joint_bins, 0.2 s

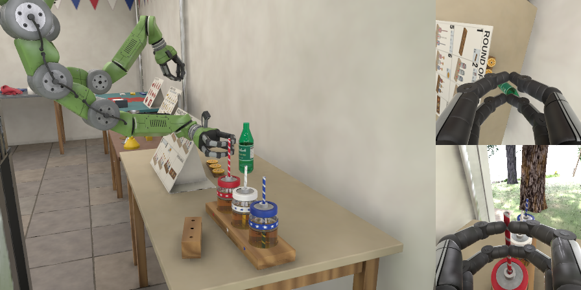R joints -18 14 25 43 66 104 -25, 618 -279 231, 35 -92 -16, -93 -36 0, 2, tips 18 -10 130, 18 8 130, -18 6 130, -18 -6 129. L joints 11 3 62 75 124 140 -52, 602 308 416, 51 13 -85, 83 21 52, 0, tips 18 7 146, 18 -6 146, -18 -9 146, -18 4 146. Torso joints 837. Base. Camera 223 -1343 543, 31 92 -25, 95 -32 -1

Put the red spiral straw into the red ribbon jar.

128 131 124 125 128 128 132 0 128 128 128 128 128 128 128 128 128 128 128 128 128 128 128 128 128 128 128 0 128 128 128 128 128 128 128 128 128 128 128 128 128 128 128 128
